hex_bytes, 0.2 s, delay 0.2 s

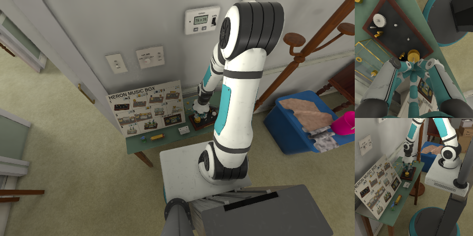R 146 794 454, 0 100 0, -95 0 -30, 8, tips 0 -13 144, 11 -4 143, 7 10 143, -7 9 144, -12 -4 143. Camera 915, 0 88 47, 100 0 0

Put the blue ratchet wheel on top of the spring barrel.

800800800800800800F068008278017E680C8007F67E38008107E580081B80C80D
